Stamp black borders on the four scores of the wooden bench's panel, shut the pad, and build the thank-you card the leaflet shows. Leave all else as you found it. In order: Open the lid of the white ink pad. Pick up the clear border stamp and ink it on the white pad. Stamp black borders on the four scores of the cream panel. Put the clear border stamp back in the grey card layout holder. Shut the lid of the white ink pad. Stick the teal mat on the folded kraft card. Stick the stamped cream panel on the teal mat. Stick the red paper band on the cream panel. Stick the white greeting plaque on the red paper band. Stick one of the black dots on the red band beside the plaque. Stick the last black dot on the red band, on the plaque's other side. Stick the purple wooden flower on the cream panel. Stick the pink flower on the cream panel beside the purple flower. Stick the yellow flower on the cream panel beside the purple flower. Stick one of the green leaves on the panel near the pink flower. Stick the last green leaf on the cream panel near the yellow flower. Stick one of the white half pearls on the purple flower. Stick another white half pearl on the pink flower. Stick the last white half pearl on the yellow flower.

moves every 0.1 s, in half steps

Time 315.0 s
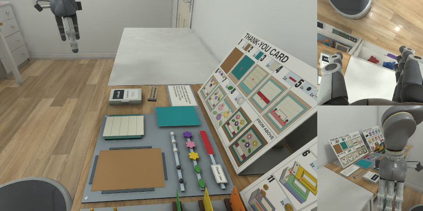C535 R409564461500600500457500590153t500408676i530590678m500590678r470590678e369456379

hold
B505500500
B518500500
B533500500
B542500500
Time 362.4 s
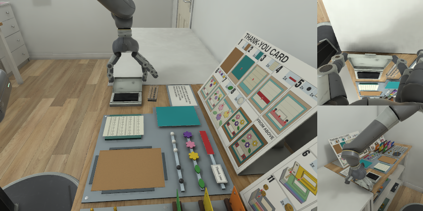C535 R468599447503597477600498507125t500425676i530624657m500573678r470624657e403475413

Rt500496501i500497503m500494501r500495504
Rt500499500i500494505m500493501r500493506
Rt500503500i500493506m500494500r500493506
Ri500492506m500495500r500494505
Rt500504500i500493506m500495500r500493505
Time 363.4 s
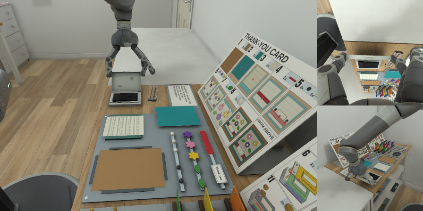C535 R469590442504594466600498508123t500423676i530614666m500568678r470610668e400474413

R504460462i500499500
R503470456508500501500
R503476456530500503500i500497502
R503482456544500503500
R505488456546500503500
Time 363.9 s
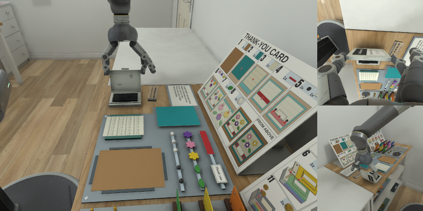C535 R469583431503599487600498508123t500423676i530611667m500568678r470610667e396463398

R504494458546502505500
R502496460546500505500
R503500456548500503500
R503506454550502504500
R505512454540502502500
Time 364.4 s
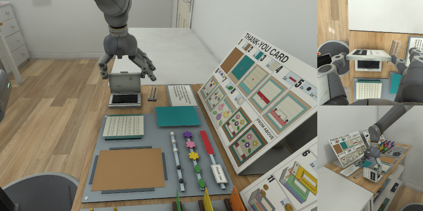C535 R470583420499595530600499507123t500423676i530611668m500568678r470610667e396457377

R505518452524502502500
R505528454506500501500
R505540452492500501500
R504550458482500499500
R501558468478500499500
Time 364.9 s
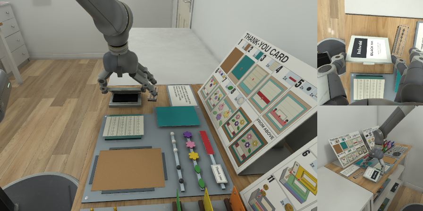C535 R471593407499596528600499507123t500422676i530611668m500569678r470610667e401458374

R501556480478500499500
R500550488482502499500
R501536496490500498500
hold
R498502500498500500500
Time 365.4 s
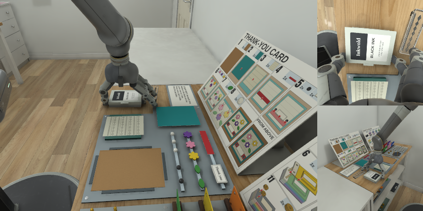C535 R472603405500598518600499507123t500422676i530611668m500568678r470610667e406462379

hold
R500500500
Rt500502500m500497500
Rt500501500m500500501
Rt500498500m500502500
Rt500497500m500503500
Rt500496500m500503500
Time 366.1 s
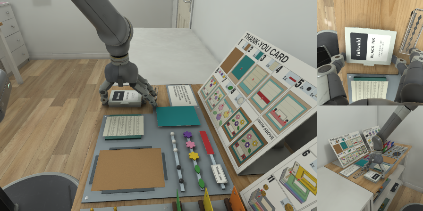C535 R471603405500598517600499507127t500421676i530611668m500571678r470610667e406462379

Rt500495500i500504497m500508500r500504497
Rt500499500i500509494r500509494
Ri500510492r500510493
Rt500502500i500508493r500509493
Ri500505495
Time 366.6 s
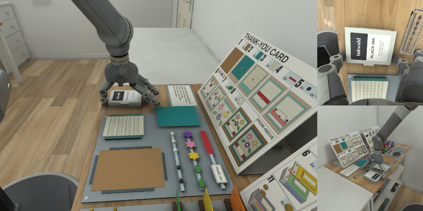C535 R471603405500598517600499507137t500418676i530620661m500578678r470620661e406462379

R500492498i500504497r500504497
R501480496
R499472496
R499470496
R501476496
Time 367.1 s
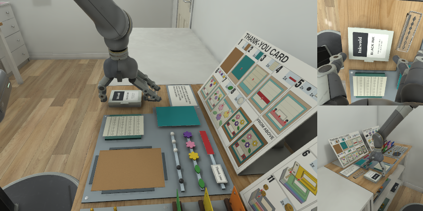C535 R471598404500598518600498507136t500419676i530625657m500578678r470625657e402460378

R500486498
R500494500
R500498500
hold
hold
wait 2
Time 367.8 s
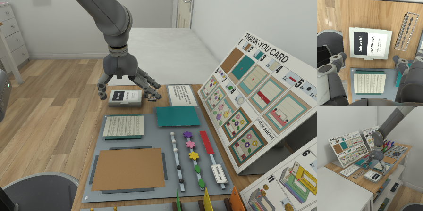C535 R471595404500598517600499507136t500419676i530625657m500578678r470625657e401459377

R511500494498500498500t500509500m500492500
R520500487497500495500t500512500m500488500
R525500486497502495500t500511500m500489500
R527498484497502495500t500507500m500488500
R533500481495500493500t500505500m500488500
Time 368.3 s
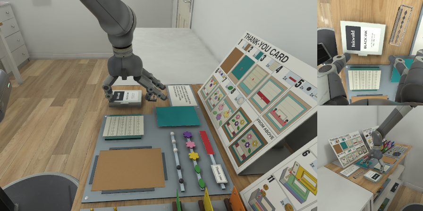C535 R478595400504599515600495506108t500431676i530625657m500562678r470625657e403460378

R540500476493500491500t500505500m500488500
R542500474493500491500t500507500m500488500
R542500474493500491500t500509500m500488497
R544500475493502491500t500510500m500488492
R544500475493502491500t500510500m500487486
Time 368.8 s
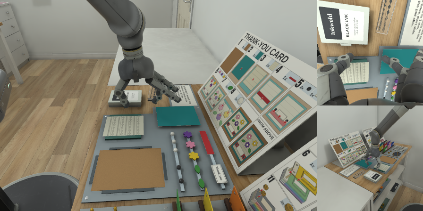C535 R489596393511599509599488506081t500440676i530625657m500544675r470625657e407462379

R544500475493500491500t500509500m500488485
R542500474493500491500t500509499m500489490
R536502479495500493500t500511492m500490496
R529504482495500493500t500512487m500489499
R527504484495500493500t500512484m500488500
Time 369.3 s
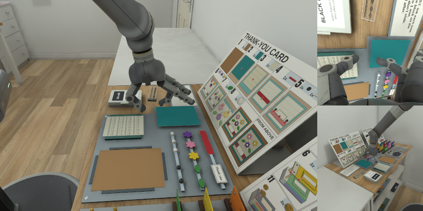C535 R500596386519598503598481507042t500459667i530625657m500524660r470625657e411465380

R522508487497500495500t500511489m500495500
R513514492t500509494m500495500
R507516497498500498500t500507498m500497500
R502516498t500505500m500497500
R500514500t500505501
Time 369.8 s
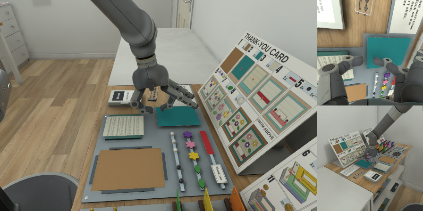C535 R503600385520598502598480507024t500470657i530625657m500517660r470625657e414467380

R500510498t500507501
R500506498
Rt500506500
Rt500505500
Rt500500499m500499500
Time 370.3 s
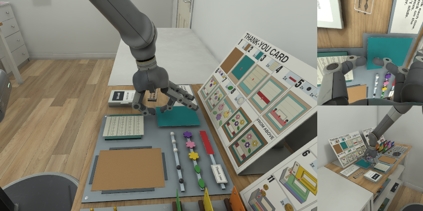C535 R503601385521598502598479507015t500479658i530625657m500517660r470625657e415468381

Rt500501499i500498502m500497499r500498502
Rt500502500i500500499m500499500r500500499
Rt500502499i500499500m500498499r500499501
Rt500502500i500502498m500501500r500502498
Ri500505496
R500502502i500505496r500503497
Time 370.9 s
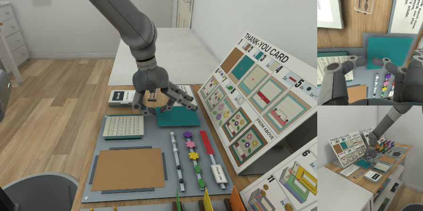C535 R503601385521598502598479507012t500481658i530622660m500515660r470623659e415468381

R500512502
R500520502
R502520500i500501499r500503497
R504514501
R504506501
